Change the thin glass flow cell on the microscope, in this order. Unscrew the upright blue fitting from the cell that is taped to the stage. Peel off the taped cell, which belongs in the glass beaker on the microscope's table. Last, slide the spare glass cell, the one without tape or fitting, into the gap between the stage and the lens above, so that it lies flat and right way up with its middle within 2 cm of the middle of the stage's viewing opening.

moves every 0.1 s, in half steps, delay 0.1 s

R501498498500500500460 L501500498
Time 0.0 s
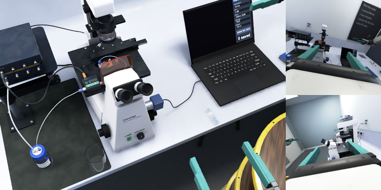C555 R576640451408507462462499592110e656581409 L537642317473509596596497527110e613575279

R494502498501500498460
R480510496503502497460
R457522492502504494500
R431536488502504489460
R414544484503506487460
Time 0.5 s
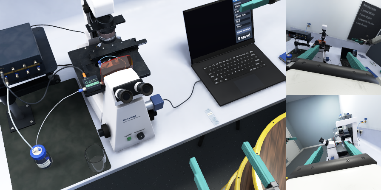C555 R568644450408511464463499593075e655581410 L537642317473510596596497527110e613575279

R405546484505506485460
R405548484506506484466
R402550485506508484500
R402550485506508484500
R404548486506508484500
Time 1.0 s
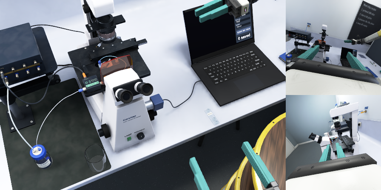C555 R541658445408525469468500595022e648583414 L537642318473510596596497527110e613575279

R405548484506508484500
R404548483506508484500
R404548486506508484500
R404548486505508485500
R405544484503508487500
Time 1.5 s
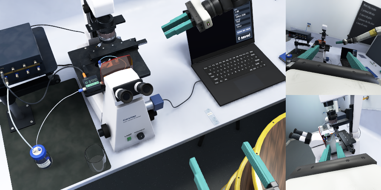C555 R514672442412540476474500596022e635589420 L537642317473510596596496527110e613575279

R408538484503506490500
R411532484504506493500
R412526483
R418522482
R426520484
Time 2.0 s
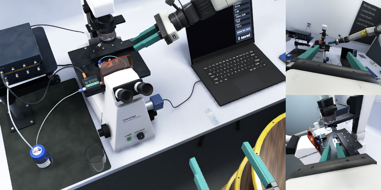C555 R488682437414547480477500597022e617598425 L537642317473510596596496527110e613575279

R434516485
R439514485
R445514484
R448514484 L503498500
R458510488
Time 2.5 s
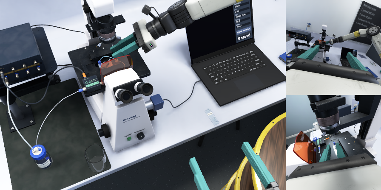C555 R470687433414547480478500597022e603608426 L537642317473510596596496527110e613575279

R472506492500498500500
R487502497
hold
hold
hold
hold
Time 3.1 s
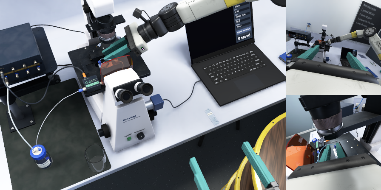C555 R464689431414547479477500597022e597612424 L537642317473510596596496527110e613575279

hold
R504496498
hold
R504496498
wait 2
R501500498
R498502499
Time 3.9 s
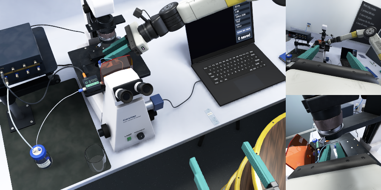C555 R465688431414547480477500597022e597611424 L537642317473510596596496527110e613575279

R493506499
R484514500
R477518499500500503500
R477518496
R479514497500502500500
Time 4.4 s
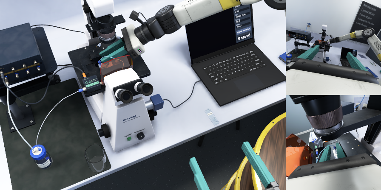C555 R461691431414547479477500597022e594615425 L537642317473510596596496527110e613575279

R484510497
R491504498
R497500497
hold
hold
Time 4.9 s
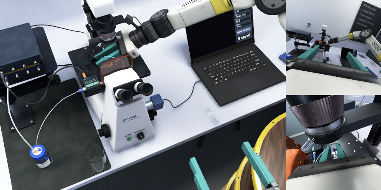C555 R457694430414547480477500597022e590619425 L537642317473510596596496527110e613575279

R503500500500500500485
hold
hold
hold
hold
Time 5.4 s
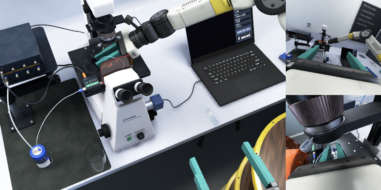C555 R457694430414547480477500597017e590619425 L537642317473510596596496527110e613575279

R503498497
hold
R503498500500500500497
R503498500
hold
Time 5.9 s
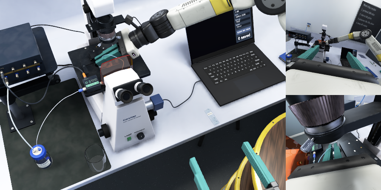C555 R457694430414547480477500597008e590619425 L537642317473510596596496527110e613575279

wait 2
R503500500500496500500
R501500498502480501500
R501498496502462501500
R504500495500454500500
R505500497500452497500
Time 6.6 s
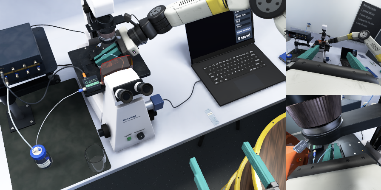C555 R456694430417546467463499593008e587623425 L537642317473509596596496527110e613575279

R505500497500458497500
R508498497501468498500
R517486502500494500500
R529474506499518502500
R550476506502520501500
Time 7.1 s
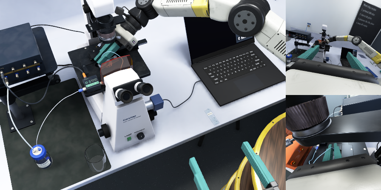C555 R458694430431547445437500578008e580637426 L537642318473510596596496527110e613575279

R564490505501512498500
R570498507500508500500
R570498507500506500500
R570498507500508500500
R569498506500512500500
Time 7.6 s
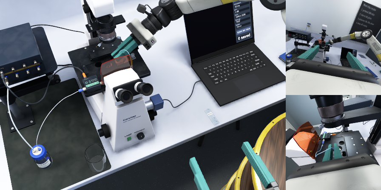C555 R475691432424547454448499585008e597617429 L537642317474510596596496527110e613575279

R566498509500516500500
R563496509498522499500
R550498509500534500500
R537498506500542500500
R527502502498542499500e536474492
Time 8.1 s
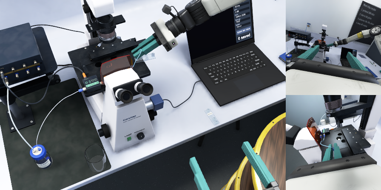C555 R491690434416546471467499595008e613604429 L537642318474510596596496527110e613575279

R517504499498538499500e506474471
R511504499500536497500e475464437
R510502501501540498500e458462414
R510500503502544501500
R510504506502538501500e459480422
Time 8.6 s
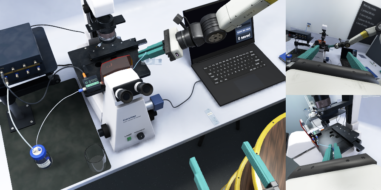C555 R496692435412548504504500600009e613594416 L537642318473510596596496527110e613575279

R509508505500528500500e455490424
R505508504500516500500e460496442
R502506501502504501500e475504474
R500504500502484501500e499510523
R500502497500464500500e519516564
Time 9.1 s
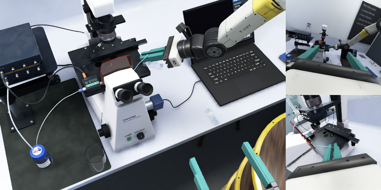C555 R497694435415547523525499597009e604591400 L537642317473509596596496527110e613575279

R501502498498454499500e527524582
R503500497500450500500e524530579
R504500495500448500500e517536575
R504500495500446500500
R504500498500446500500
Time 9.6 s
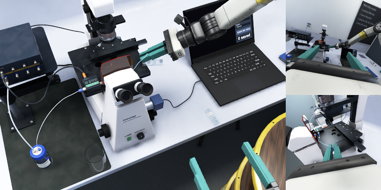C555 R497694434413547487484499599009e611597418 L537642317473510596596496527110e613575279

R505500497500444500500
R507500495500442500500
R507500495500440500500
R507500495500440500500
R507500495500440500500
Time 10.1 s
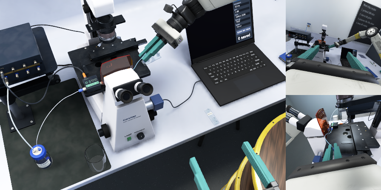C555 R498694433432547444436499577009e603611429 L537642318473510596596497527110e613575279

R505500497500444500500
R504498495500454500500
R504496495500466500500
R503486497499482502500
R501480496
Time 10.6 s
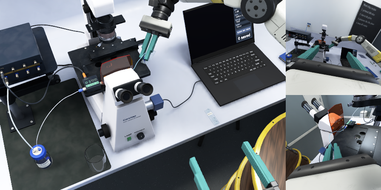C555 R499694433466548419408501539008e588636435 L537642318473510596596496527110e613575279

R501484496
hold
hold
hold
R501498498500504500500
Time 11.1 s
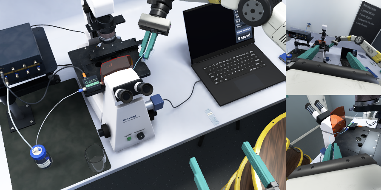C555 R499692433467547418407500537009e588637435 L537642317473510596596496527110e613575279

R497496500502520501500
R492494503502538501500
R490494502500552500500
R489496501500558500500
R489498501502562501500
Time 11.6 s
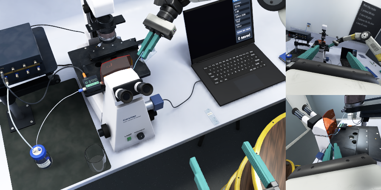C555 R496691433443547432423500564009e596621433 L537642318474510596596497527110e613575279

R489500501500562500500
R490500502500562500500e537436460
R490500502500562500500
R493500502501554498500
R494500500501548498500
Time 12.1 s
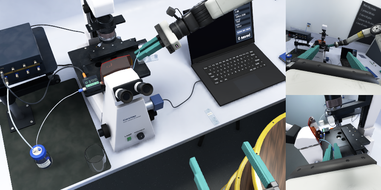C555 R493691434415546475472500596009e609601423 L537642317474509596596496527110e613575279

R493500499498546499500e486472446
R496502499498546499500e463472418
R494498500500546500500e453476401
R495498503502540501500e455486411
R497500503502530501500e462494428
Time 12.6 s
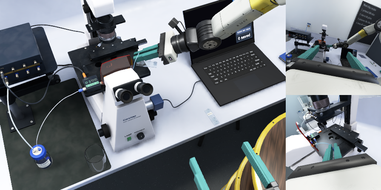C555 R491692433413548512514500599009e605593406 L537642317473509596596496527110e613575279

R499502504500524500500e461500429
R499508502500522500500e449508409
R497504500502520501500e443516388
R497498500e458516414
R497502500e473516458
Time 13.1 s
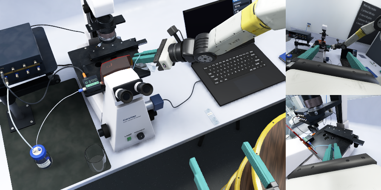C555 R491694434417548530534499594009e594593382 L537642317473509596596496527110e613575279

R500504503
hold
hold
R500506500500490500500
R500508500500478500500
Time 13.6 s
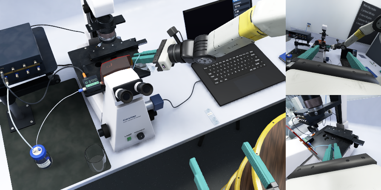C555 R490694434417547530533499594009e591595377 L537642317473509596596496527110e613575279

R498508499498464499500
R498508499498454499500
R500506497500450500500
R500506497501450498500
R500506497503450500500
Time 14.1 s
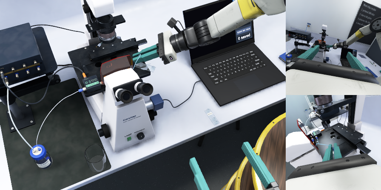C555 R490694433412547495495501600009e595596396 L537642317473509596596496527110e613575279

R500506497502450501500
R500506497500450500500e468552544
R500506497501450498500
R500506497503450500500
R501506498502450501500
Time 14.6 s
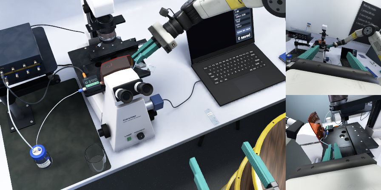C555 R491694432425547454448501586009e590607410 L537642317473509596596496527110e613575279

R501506498502450501500
R501506498502452501500
R500506500502452501500
R502506501502454501500
R502504501502464501500
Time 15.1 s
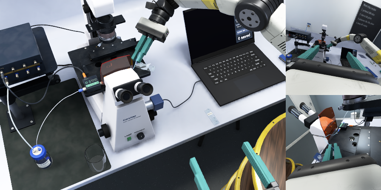C555 R492694431455547424414501551009e581630423 L537642317473510596596496527110e613575279

R502500501503476503500
R500492503502488504500
R500486503500498503500
R503486500 L504498498
R504492498
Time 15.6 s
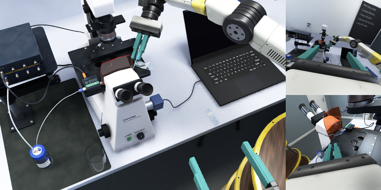C555 R491693431468547418407500537009e578648429 L537642318473510596596496527110e613575279

hold
hold
hold
R509496505500514500500
R516494509500528500500
R521492510502532501500e525400468
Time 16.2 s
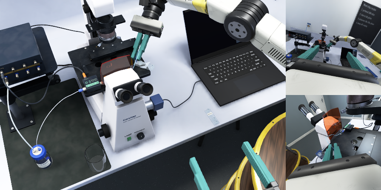C555 R492692432464546419409500541009e579641427 L537642318473510596596496527110e613575279

R516494509503542500500
R514496512501552498500
R513494509500560500500
R508498507500566500500
R502500504498572499500e543418437
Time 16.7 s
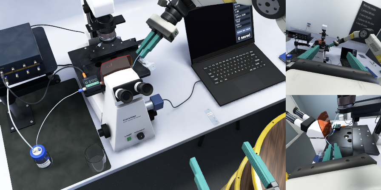C555 R495691435432546443436499577009e590612417 L537642318474509596596496527110e613575279

R499500504498574499500e538430435
R503500505500572497500e532442435
R505502507500566497500e518458436
R503502505501560498500e501474432
R502502504501548498500
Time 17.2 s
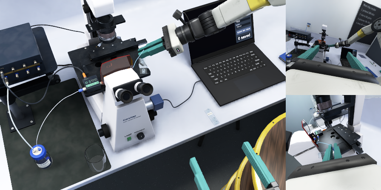C555 R495691436412547498497500600009e600593399 L537642317474509596596496527110e613575279

R499502504500536500500
R495502509500530500500
R495500509500528500500
R499502507500526500500e465514428
R499510507500528500500e438536378
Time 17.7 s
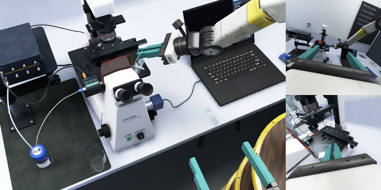C555 R495692438417547529532500595009e596591384 L537642317473510596596496527110e613575279

R496512507500532500500e421566337
R493506505502526501500e431576351
R495502503e458554417
R495504503502492501500e478526489
R493506502500466503500e490500555
